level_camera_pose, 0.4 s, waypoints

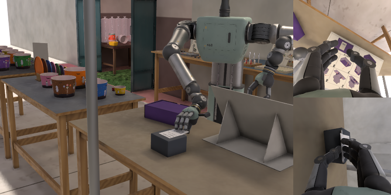R 168 543 1506, -45 32 -84, -27 -94 -21, 0, tips 0 -8 145, 23 7 146, 0 8 147, -23 9 147. L 553 455 1699, -40 89 -20, 82 24 -52, 22, tips 0 21 145, 23 -19 146, 0 -19 146, -23 -19 146. Base. Camera 625, 0 25 97, 100 -1 0
R542636626455532416473406479000t500500500i500500500m500500500r500500500 L638614675460589480582524448022t500500500i500500500m500500500r500500500 B500500500

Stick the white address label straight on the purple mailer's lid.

R547629630455532417473406479000t500506497i500498499m500495498r500495498
